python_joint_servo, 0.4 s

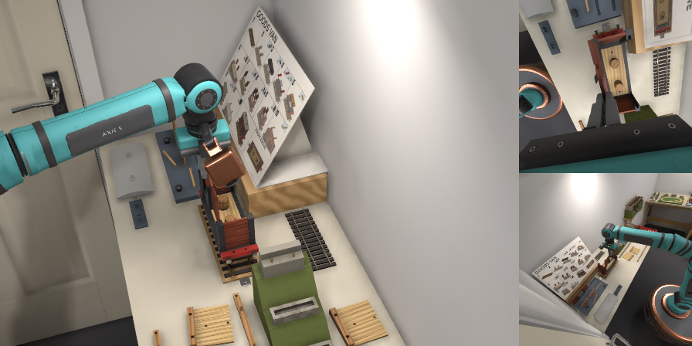R joints 0 12 76 0 92 102, 779 -2 230, 0 0 -100, 98 -22 0, 4. Base. Camera 353 -1095 1243, 34 67 -66, 87 -48 -4
arm.servo_j([0.003, 0.210, 1.324, -0.002, 1.604, 1.787])
arm.gripper.move(0.004)
base.move(0.000, 0.000, 0.000)

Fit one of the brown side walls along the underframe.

arm.servo_j([0.003, 0.209, 1.348, -0.002, 1.582, 1.786])
arm.gripper.move(0.000)
